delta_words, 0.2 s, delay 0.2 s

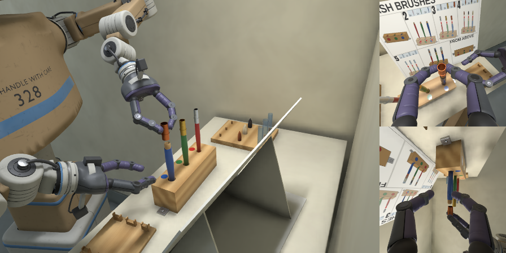R -130 372 496, 75 41 53, -58 0 82, 36, tips 0 -26 146, 0 26 147. L -82 295 567, 47 58 -66, -82 0 -58, 11, tips 0 13 145, 0 -15 146. Base. Camera 509, -3 47 88, 100 7 0

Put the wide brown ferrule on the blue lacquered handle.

R right 0t500500500i500500500 L right 1 down 15 near 3 tipaway 1 tipright 1 close 11t500489495i500517493
